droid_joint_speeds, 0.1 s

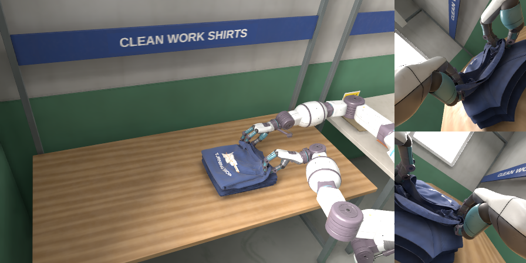R joints 84 81 -55 102 76 -11 8, 824 -471 90, 57 20 -79, 76 24 61, 24, tips 21 36 153, 30 80 154, 6 81 154. L joints 124 -1 -97 100 16 -103 86, 747 -262 99, 58 20 -79, -81 14 -57, 13, tips 22 -45 151, 30 -78 153, 6 -79 153. Torso joints 282. Base. Camera 1222 920 1262, -6 -78 -62, -100 2 8

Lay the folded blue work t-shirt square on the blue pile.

[-0.02, 0.15, -0.02, 0.11, 0.18, -0.03, -0.09, 0.77, 0.000, 0.000, 0.000, 0.000, 0.000, 0.000, 0.000, 0.000, 0.000, -0.04, -0.02, 0.08, 0.09, 0.06, -0.06, -0.01, 0.84, 0.003, 0.013, 0.002, 0.000, -0.013, 0.007, 0.000, 0.000, 0.000, 0.000, 0.000, 0.000, 0.00]
